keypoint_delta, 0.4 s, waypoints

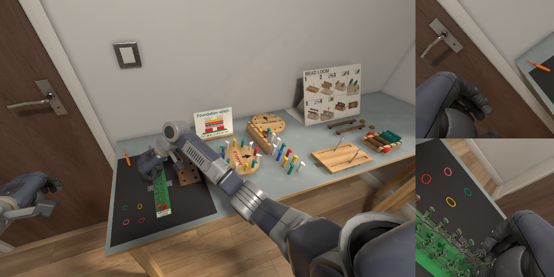R -206 547 412, -5 98 20, -92 3 -40, 6, tips 15 35 124, 21 56 125, 3 55 125, -12 54 121, -27 53 109. L -415 426 258, -11 94 32, 30 34 -89, 21, tips 15 -29 124, 21 -65 126, 4 -65 126, -12 -65 122, -27 -67 109. Base. Camera 597, 0 65 76, 100 0 0

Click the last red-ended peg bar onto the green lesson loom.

R502502502491500495502499499t500516495i499491497m500497498r500499499l500500500 L500500500498498504501502496t500501500i500499500m500500500r500500500l499500500 B500500500
